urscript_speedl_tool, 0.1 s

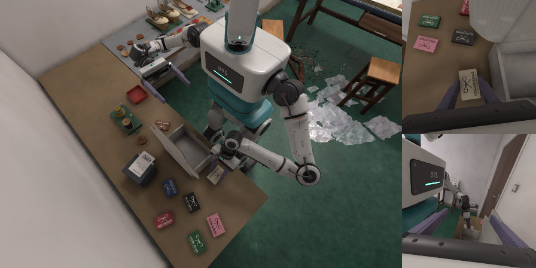R -142 652 550, 68 19 -71, -71 -11 -70, 128. L 23 955 280, -26 93 -27, -72 0 69, 54. Base. Camera 990, -5 88 47, 100 5 0

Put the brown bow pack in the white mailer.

speedl(in_tool([-0.170, 0.053, -0.034, -0.35, -0.46, 0.42]), a=5) # right
rq_move(38) # right
speedl(in_tool([0.113, 0.043, -0.189, -0.25, -0.04, 0.31]), a=5) # left
rq_move(153) # left
set_base([0.000, 0.000, 0.00])
